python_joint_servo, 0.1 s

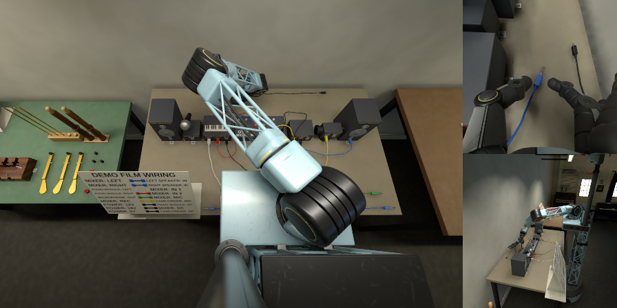R joints -38 90 -44 90 120 81 -64, 723 258 66, 7 70 -71, 100 -6 4, 27, tips 0 -26 176, 30 125 157, 0 24 178, -30 121 160. Torso joints 788. Base. Head 0 69. Camera -4 204 1113, 36 0 -93, 0 -100 0
arm.servo_j([-0.670, 1.576, -0.766, 1.565, 2.097, 1.406, -1.116])
arm.gripper.move(0.027)
arm.move_thumb(0.000, -0.026, 0.176)
arm.move_index(0.030, 0.125, 0.157)
arm.move_middle(0.000, 0.024, 0.178)
arm.move_ring(-0.030, 0.121, 0.160)
torso.move(0.788)
base.move(0.000, 0.000, 0.000)
head.move(0.000, 1.200)

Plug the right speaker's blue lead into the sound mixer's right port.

arm.servo_j([-0.680, 1.597, -0.743, 1.550, 2.147, 1.367, -1.097])
arm.move_index(0.030, 0.124, 0.157)
arm.move_ring(-0.030, 0.126, 0.156)
torso.move(0.786)
head.move(0.000, 1.198)
